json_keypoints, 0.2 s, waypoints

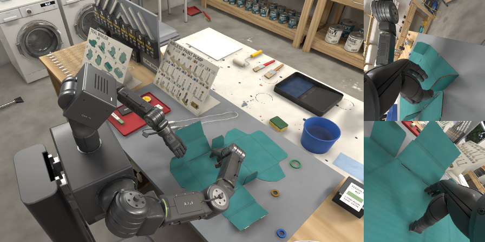R 569 39 13, 1 2 -100, 8 100 2, 81, tips 13 -7 103, 18 88 105, 3 90 105, -10 90 102, -24 88 86. L 402 127 99, 34 0 -94, -4 100 -1, 29, tips 12 -18 104, 17 -60 105, 3 -60 105, -11 -59 102, -23 -62 92. Base. Camera 9 -597 1089, 36 62 -69, 86 -51 0
{"right": {"points": [567.2, 36.2, 133.3, 564.3, -11.4, 12.3, 572.9, 88.8, 14.4], "thumb": [13.0, -7.0, 102.8], "index": [17.8, 88.2, 104.5], "middle": [3.2, 89.8, 105.2], "ring": [-10.5, 90.0, 102.4], "little": [-23.9, 88.2, 85.6]}, "left": {"points": [361.2, 127.0, 212.1, 401.3, 151.4, 99.0, 403.2, 102.7, 99.7], "thumb": [12.4, -18.5, 104.3], "index": [17.4, -59.9, 105.1], "middle": [3.4, -59.7, 104.8], "ring": [-10.9, -59.0, 101.8], "little": [-23.2, -61.7, 91.6]}, "base": [0.0, 0.0, 0.000]}

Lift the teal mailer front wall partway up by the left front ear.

{"right": {"points": [567.5, 38.9, 121.2, 563.6, -7.4, 2.1, 571.0, 80.8, 0.4], "thumb": [13.1, -5.3, 103.2], "index": [17.9, 89.6, 103.9], "middle": [3.3, 82.9, 108.0], "ring": [-10.6, 89.6, 102.2], "little": [-23.2, 87.7, 85.8]}, "left": {"points": [370.2, 127.8, 183.4, 410.1, 149.2, 70.3, 412.1, 107.3, 70.8], "thumb": [12.4, -22.3, 104.3], "index": [17.4, -56.0, 105.0], "middle": [3.4, -55.8, 104.8], "ring": [-10.9, -54.1, 101.9], "little": [-23.3, -56.8, 91.7]}, "base": [-0.1, 0.0, 0.000]}
